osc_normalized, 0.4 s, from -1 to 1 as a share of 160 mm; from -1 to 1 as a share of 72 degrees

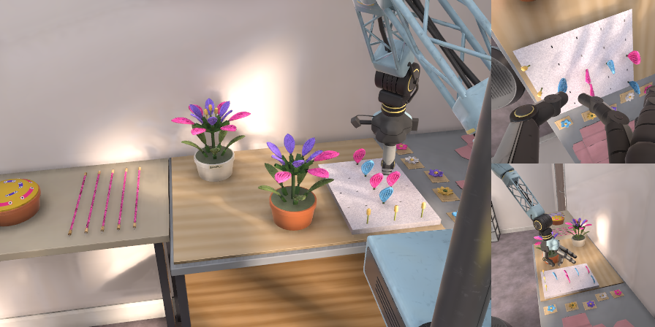R 693 0 162, 17 -8 -98, 93 -31 18, 17, tips 0 -21 176, 30 125 157, 0 19 178, -30 124 157. Camera -433 467 864, 86 -6 -51, -9 -100 -3

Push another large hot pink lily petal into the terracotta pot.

[0.133, -0.128, -0.135, -0.191, -0.120, 0.169, 0.77, 0.000, 0.000, 0.000, 0.000, 0.000, 0.000, 0.000, 0.000, 0.000, 0.000, 0.000, 0.000]
